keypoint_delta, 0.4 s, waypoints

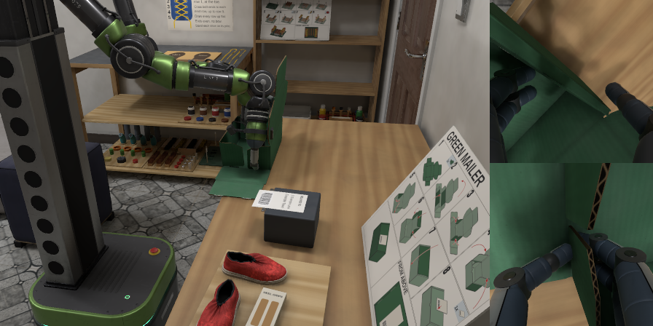R 26 560 1123, 0 98 22, 17 -21 96, 0, tips 0 -6 142, 12 8 147, -12 8 146. L 59 509 1349, 42 90 14, 77 -43 47, 73, tips 0 45 145, 12 -45 147, -12 -44 147. Base. Camera 1378, -1 44 90, 100 1 0

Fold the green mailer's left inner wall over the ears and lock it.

R497511500496500500497500500t500510496i500486494m500487494 L488506495533468470537491522t500500500i500505500m500500500
